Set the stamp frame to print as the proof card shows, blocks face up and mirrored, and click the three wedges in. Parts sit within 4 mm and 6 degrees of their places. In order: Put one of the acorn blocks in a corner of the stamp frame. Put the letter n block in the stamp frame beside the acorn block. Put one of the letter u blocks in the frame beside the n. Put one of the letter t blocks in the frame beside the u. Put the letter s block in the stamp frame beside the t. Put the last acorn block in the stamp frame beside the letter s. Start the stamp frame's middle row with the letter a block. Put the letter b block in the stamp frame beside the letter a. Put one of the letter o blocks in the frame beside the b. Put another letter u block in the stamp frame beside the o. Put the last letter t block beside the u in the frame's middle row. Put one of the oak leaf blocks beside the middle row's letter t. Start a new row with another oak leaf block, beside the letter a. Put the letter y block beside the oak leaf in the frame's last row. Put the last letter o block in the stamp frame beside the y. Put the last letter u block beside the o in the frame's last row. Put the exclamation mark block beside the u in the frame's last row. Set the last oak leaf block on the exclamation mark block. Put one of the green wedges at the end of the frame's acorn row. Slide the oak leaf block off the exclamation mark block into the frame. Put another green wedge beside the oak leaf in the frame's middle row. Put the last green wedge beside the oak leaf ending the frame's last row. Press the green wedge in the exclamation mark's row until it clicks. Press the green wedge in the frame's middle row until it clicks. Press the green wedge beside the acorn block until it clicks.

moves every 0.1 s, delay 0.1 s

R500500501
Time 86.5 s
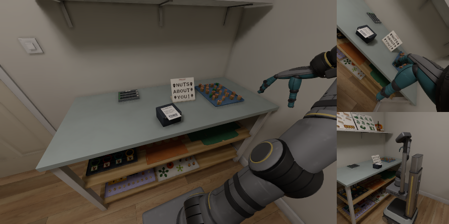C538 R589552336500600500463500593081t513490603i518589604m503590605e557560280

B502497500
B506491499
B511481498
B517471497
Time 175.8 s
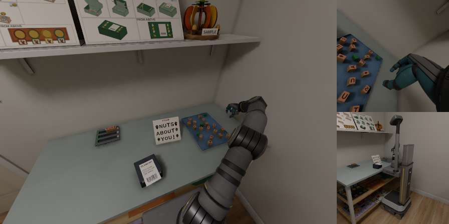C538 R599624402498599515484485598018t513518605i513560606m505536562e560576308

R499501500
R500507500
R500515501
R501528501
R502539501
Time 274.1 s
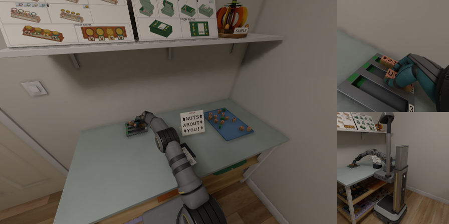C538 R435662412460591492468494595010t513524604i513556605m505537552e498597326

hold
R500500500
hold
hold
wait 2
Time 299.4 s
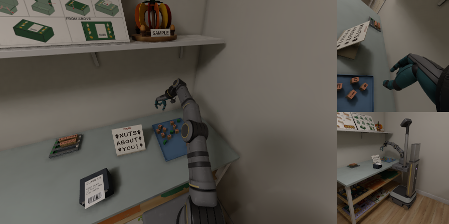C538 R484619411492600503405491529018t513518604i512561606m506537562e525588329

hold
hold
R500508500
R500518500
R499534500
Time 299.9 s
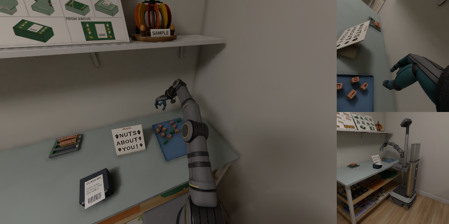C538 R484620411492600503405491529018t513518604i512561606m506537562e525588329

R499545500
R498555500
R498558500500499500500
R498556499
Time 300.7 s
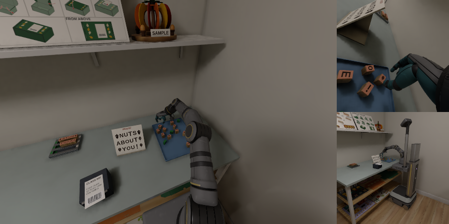C538 R483653411492600502404491528018t513518604i512561606m506537562e529592330

R500506500
hold
hold
hold
R499508500
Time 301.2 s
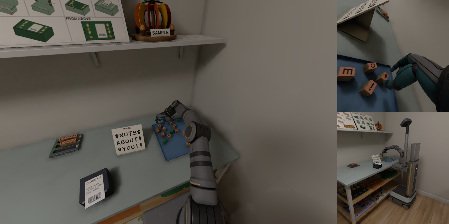C538 R483655411492600502404491528018t513518604i512561606m506537562e529593331

R497516501
R497520501
R498516501t500502500i501496500
R500510500t500505500i501494500
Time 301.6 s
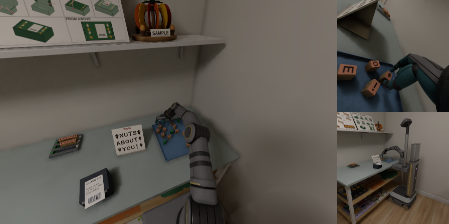C538 R482660411492600502404491528018t513518604i512561606m506537562e529596332

Ri500494500
Rt500504500i500495500
Rt499500500i500498499
Rt500504499i501494498m500500499
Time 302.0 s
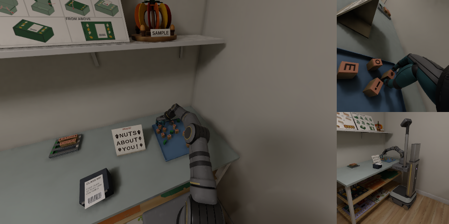C538 R482662411492600502404491528012t513522604i513556606m506537562e529597332

Rt500508498i501490497m500500497
Rt501510498
R500498500m500500497
R500493500m500500497
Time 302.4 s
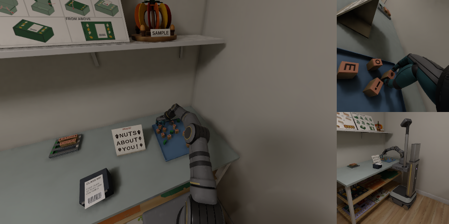C538 R482662411492600502404491528011t513522604i513554605m506537560e529597332

R500485500
R500474500m500500497
R498466500500501500500
R491467499500505500500
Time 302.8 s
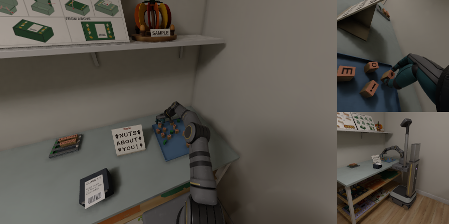C538 R482657411492600502404491528011t513522604i513554605m506537556e529595332

R480472499500510500500m500500498
R463482499500518500500
R449488499500525500500
R439494499500530499500m500501498
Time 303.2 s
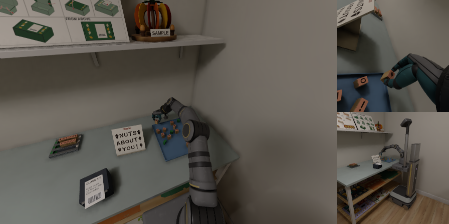C538 R473648411492600503409492542011t513522604i513554605m506537554e526588329

R435497499500533499500
R433498499500534499500
R433498499500534500500
R437498499501532500500
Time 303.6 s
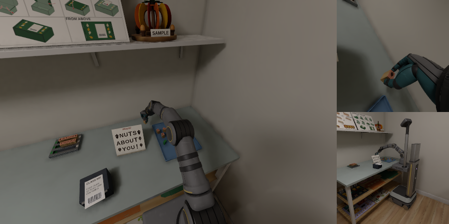C538 R451647410495600505432493573011t513522604i513554605m506538553e510583323

R444498500501528500500
R456497500501522500500
R469497499501515500500
R483498499501509500500
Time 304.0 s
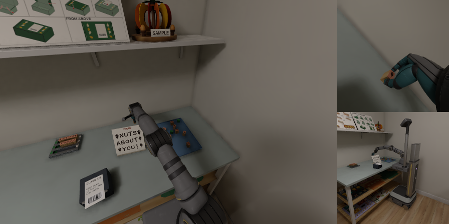C538 R433646410497600506458493591011t513522604i513554605m506538553e490591318

hold
hold
hold
hold
hold
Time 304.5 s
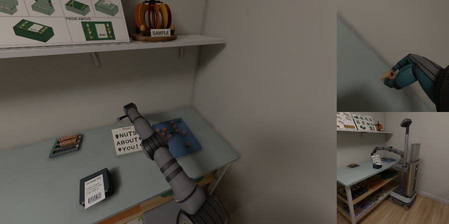C538 R430646410497600507463492593011t513522604i513554605m506538553e486595318

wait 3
B500502500
B500508500
R501500500 B500517500
B500527500
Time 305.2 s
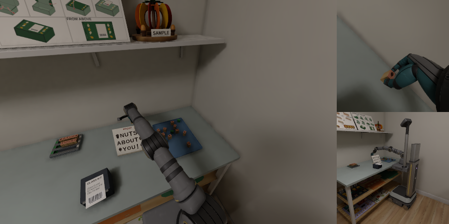C538 R430646410497600507463492593011t513522604i513554605m506538553e487595318

B500536500
B500544501
B501552501
B501558501
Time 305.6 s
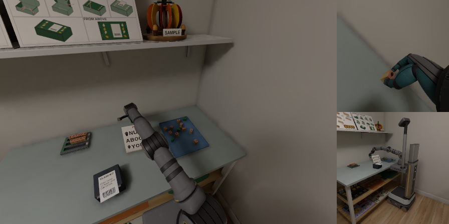C538 R430646410497600507463492593011t513522604i513554605m506538553e486595318

B501564500
B500568501
B500572501
B500574501
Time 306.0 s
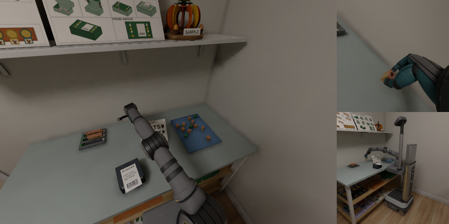C538 R430646410497600507463492593011t513522604i513554605m506538553e486595318

Rt500510497 B501576500
B501575501
B500574501
B500570501
